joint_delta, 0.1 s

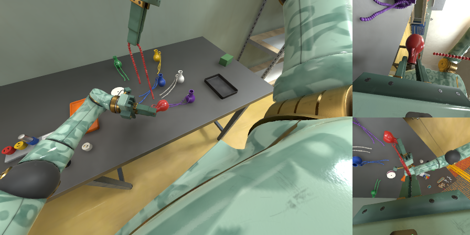R joints 132 53 -90 108 153 -96 50, 462 -162 344, 11 45 -89, -64 71 29, 4. L joints 73 -6 -74 42 -77 107 -52, 431 -147 93, -71 -68 -19, -25 -1 97, 23. Torso joints 251. Camera 159 -45 472, 43 -35 -83, -63 -78 0

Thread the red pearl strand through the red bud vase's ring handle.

R500500500500500500500496 L500500500500501500499477
